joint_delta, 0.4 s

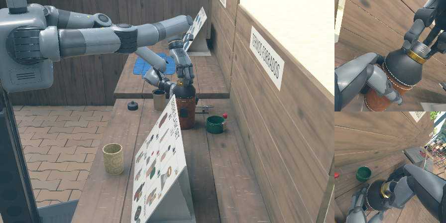R joints 87 16 -71 39 -124 109 -59, 652 -58 216, -1 2 -100, 5 -100 -2, 52, tips 16 11 123, 26 79 125, 6 80 124, -14 43 57. L joints 73 34 -102 57 -136 -26 -57, 652 -49 113, -10 -92 -37, -99 11 0, 96, tips 17 10 123, 29 -104 124, 6 -102 125, -17 -99 123. Torso joints 667. Base. Camera 176 -1299 750, 27 85 -46, 95 -31 -1

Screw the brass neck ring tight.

R497497500497502499500509t499494500i500506500m500506500r500499501 L499501501501501500498485t500469504i505512503m499515500r495505501 B500500500
